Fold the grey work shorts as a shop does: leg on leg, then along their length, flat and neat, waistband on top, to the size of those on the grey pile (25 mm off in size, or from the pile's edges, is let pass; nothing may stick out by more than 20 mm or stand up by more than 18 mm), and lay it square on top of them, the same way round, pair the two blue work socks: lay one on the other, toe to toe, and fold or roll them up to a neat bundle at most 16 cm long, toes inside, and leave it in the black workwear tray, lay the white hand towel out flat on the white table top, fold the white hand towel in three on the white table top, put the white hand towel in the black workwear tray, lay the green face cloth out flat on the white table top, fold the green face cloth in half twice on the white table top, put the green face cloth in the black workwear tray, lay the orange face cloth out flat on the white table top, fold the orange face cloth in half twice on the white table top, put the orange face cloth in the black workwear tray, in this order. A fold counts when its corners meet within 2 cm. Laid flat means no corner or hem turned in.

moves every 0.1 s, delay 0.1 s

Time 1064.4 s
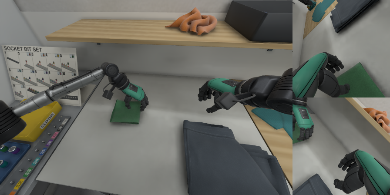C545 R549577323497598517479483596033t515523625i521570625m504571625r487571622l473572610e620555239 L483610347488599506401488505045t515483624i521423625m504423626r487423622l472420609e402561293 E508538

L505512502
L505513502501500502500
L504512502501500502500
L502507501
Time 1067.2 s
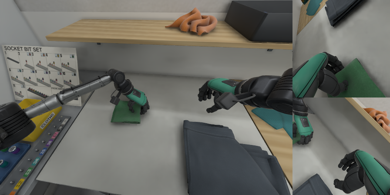C545 R549577324497598517479483596033t515523625i521570625m504571625r487571622l473572610e620555240 L484619348483598506402482504026t515471622i521431624m504428624r488429622l472427609e406564294 E508538

L497502500500500503500t502485496i499509499m500506500r500504500l500505500
L497502500t502486496i499509498m500506499r500505500l500505500
L497502500t501487496i500509498m500506499r500505500l501505500
L497502500t501488496i500509498m500506499r500505500l501505500
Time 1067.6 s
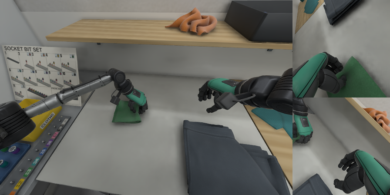C545 R549577324497598517479483596033t515523625i521570625m504571625r487571622l473572610e620555240 L482619349480598506402480504011t516462621i520437624m504434624r488434622l472432609e406564295 E508538

L496502500t501488496
L496502500500500501500t501487495i500510497m501507499r500503500l500503500
L495502500t501486495i500511497r500503500l500503500
L495501500
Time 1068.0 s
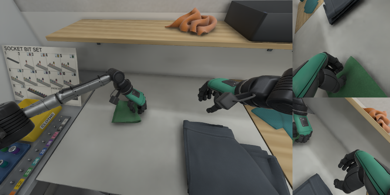C545 R549577324497598517479483596033t515523625i521570625m504571625r487571622l473572610e620555240 L482619349480598507402479504009t516461621i521438624m504436625r488439622l473437609e406563295 E508538

L495501500t501485495i499511497m500507498r500502500
L495502500t501485494r500502500l500502500
L496502500t501484494i499512497m500507498r500502500
L496502500m500508497r500503500l500502500
